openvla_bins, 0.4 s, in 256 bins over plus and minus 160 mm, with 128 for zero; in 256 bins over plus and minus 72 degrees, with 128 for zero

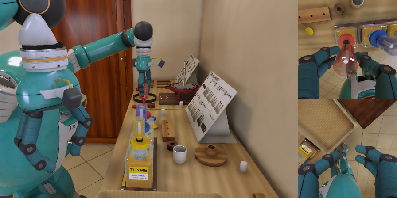R -148 93 355, 0 94 33, -67 25 -70, 32, tips 0 -25 145, 12 24 146, -12 24 146. L -21 -31 857, 0 94 34, -19 33 -92, 28, tips 0 22 144, 12 -23 146, -12 -24 146. Base. Camera 544, 0 -94 -34

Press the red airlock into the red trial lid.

128 128 128 128 128 128 64 128 128 128 128 128 128 128 128 128 128 134 129 128 128 128 26 128 128 128 128 128 128 128 128 128 128 128 128
